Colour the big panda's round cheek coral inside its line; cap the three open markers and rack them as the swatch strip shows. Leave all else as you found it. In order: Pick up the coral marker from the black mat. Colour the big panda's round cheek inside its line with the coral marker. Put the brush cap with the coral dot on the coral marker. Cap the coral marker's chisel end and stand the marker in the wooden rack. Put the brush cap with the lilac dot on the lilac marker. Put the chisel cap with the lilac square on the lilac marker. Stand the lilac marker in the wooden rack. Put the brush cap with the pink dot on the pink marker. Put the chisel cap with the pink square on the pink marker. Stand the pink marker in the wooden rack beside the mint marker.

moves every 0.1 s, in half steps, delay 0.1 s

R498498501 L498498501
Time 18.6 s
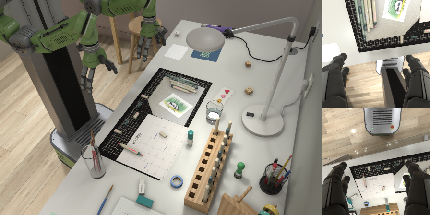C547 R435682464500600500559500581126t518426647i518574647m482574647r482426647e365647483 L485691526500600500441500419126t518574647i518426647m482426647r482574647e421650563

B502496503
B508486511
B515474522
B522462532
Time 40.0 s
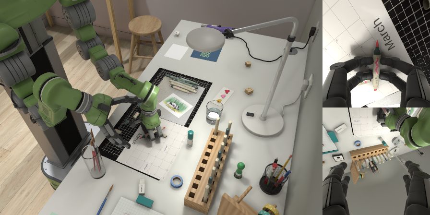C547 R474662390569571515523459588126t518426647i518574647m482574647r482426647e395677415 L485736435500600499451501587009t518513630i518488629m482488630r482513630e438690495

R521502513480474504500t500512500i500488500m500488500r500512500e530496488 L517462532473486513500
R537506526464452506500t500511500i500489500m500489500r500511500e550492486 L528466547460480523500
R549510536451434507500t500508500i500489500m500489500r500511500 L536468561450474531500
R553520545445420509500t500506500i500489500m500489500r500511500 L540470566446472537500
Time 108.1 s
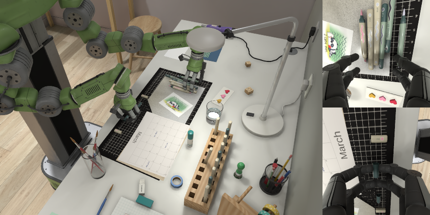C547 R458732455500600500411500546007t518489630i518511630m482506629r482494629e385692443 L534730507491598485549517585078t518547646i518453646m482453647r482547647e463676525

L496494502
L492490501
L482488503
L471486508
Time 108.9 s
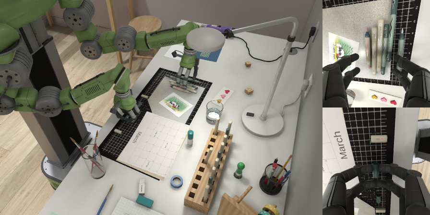C547 R458732455500600500411500546007t518489630i518511630m482506629r482494629e385692443 L525726510492599485549517585078t518547646i518453646m482453647r482547647e454677527

L484496504e492508501
Le500506500
hold
L497498499
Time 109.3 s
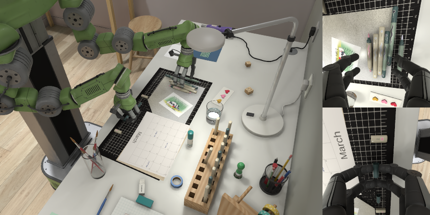C547 R458732455500600500411500546007t518489630i518511630m482506629r482494629e385692443 L523726510492599485549517585078t518547646i518453646m482453647r482547647e452678527

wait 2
L499502498500498500500
L502508499500496500500
L504512498500492500500
L506514500500490500500
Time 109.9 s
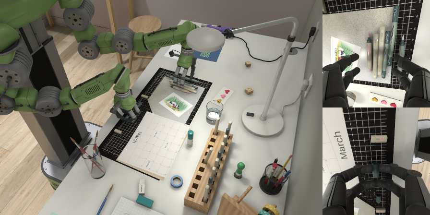C547 R458732455500600500411500546007t518489630i518511630m482506629r482494629e385692443 L523727510492598485547518586078t518547646i518453646m482453647r482547647e453679527

L504516500500492500500
L502516499
L499514498499498498500
L500510500
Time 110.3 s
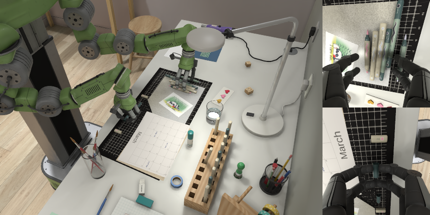C547 R458732455500600500411500546007t518489630i518511630m482506629r482494629e385692443 L524731510492598484543518589078t518547646i518453646m482453647r482547647e453681527

L499504503
L500502504
L501500508
L505500511
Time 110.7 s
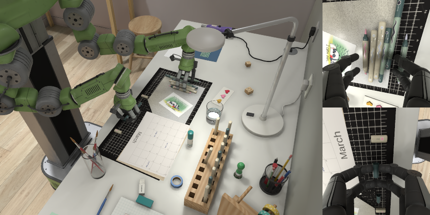C547 R458732455500600500411500546007t518489630i518511630m482506629r482494629e385692443 L525733511493598484543518589078t518547646i518453646m482453647r482547647e453682528

L505500511
L503498512
L503498512
L502498510
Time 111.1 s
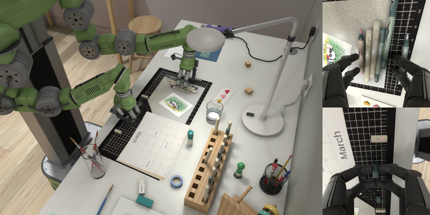C547 R458732455500600500411500546007t518489630i518511630m482506629r482494629e385692443 L526733514493598484543518589078t518547646i518453646m482453647r482547647e454681529

L502498506
L502498504
hold
L498496501t500497500i500503500m500503500r500498500
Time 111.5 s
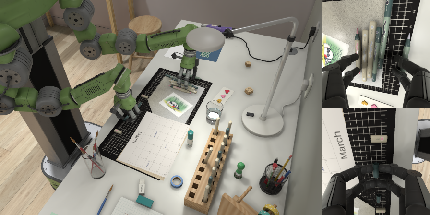C547 R458732455500600500411500546007t518489630i518511630m482506629r482494629e385692443 L527733515493598484543518589078t518547646i518453646m482453647r482547647e455681529

L498488501t500492493i500509492m500508493r500492493
L500482504502500499500t500488488i500512487m500512488r500488488
L506486521509500496500t500488485i500512485m500513485r500487485
L513492542517500493500t500490490i500511490m500511489r500489489
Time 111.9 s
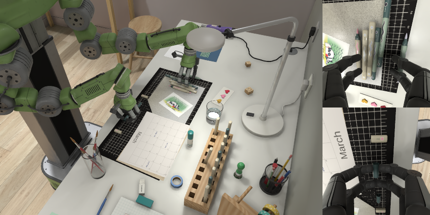C547 R458732455500600500411500546007t518489630i518511630m482506629r482494629e385692443 L528730516493599485543516589056t518537638i518464637m482464638r482536639e455680529

L518502555518500491500i500511496m500510495r500490495
L522510558518500491500t500496499i500510499m500510498r500490498
L515510541513500495500t500497500i500505500m500505500r500495500
L506504519507500497500t500495500i500505500m500505500r500495500
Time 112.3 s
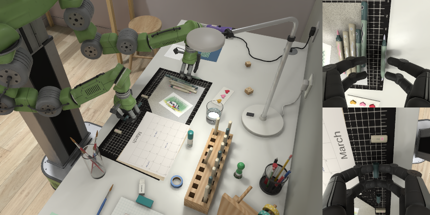C547 R458732455500600500411500546007t518489630i518511630m482506629r482494629e385692443 L532732528499600498543503590036t518528631i518476631m482476631r482524631e457683531

L500500506t500494500i500504500m500504500r500496500
Lt500494500r500496500
hold
Lt500497500
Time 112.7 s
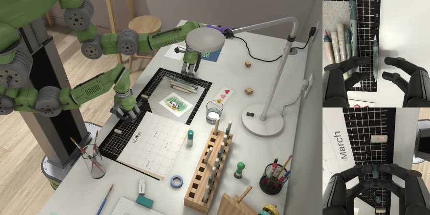C547 R458732455500600500411500546007t518489630i518511630m482506629r482494629e385692443 L533732530500600500543500590025t518522631i518481631m482480631r482520631e457683531

Lt500500499i500504499m500504499r500496499
Lt501500500i500501500m500501500r500499500
R500496500502500499500t500512492i500482489m500483488r500517488 Lt500499499i500502499m500502499r500498499
R507484508510498498500t500515490i500478486m500480485r500520485 L497502499500498500500t500498500i500498500m500499500r500502500
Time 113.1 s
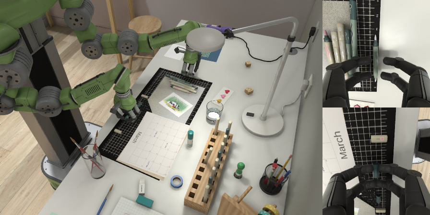C547 R458732455500600500411500546007t518489630i518511630m482506629r482494629e385692443 L533732530500600500543500590022t519520630i518483630m482482630r482517630e457683531

R520468518522494495500i500478485m500479484r500521484 L497506499
R541444531540492492500t500515490i500477485m500478484 L498514501502498499500
R558424541555488491500 L498518501501496497500
R568412550563486485500 L498520501
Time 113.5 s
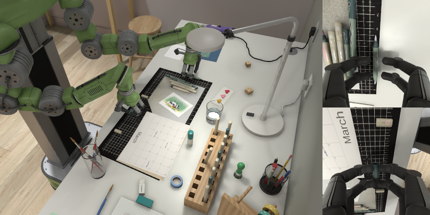C547 R467721462504596528408492539006t518489630i518511630m482506630r482494629e392689442 L533735530500600500541500591022t518519630i518481630m482482630r482519630e456685531

R570408554569486483500 L498520501
R570406554570488480500 L496516500
R572406555569490478500 L497510499500500500500
R572406555569490478500 L497504499
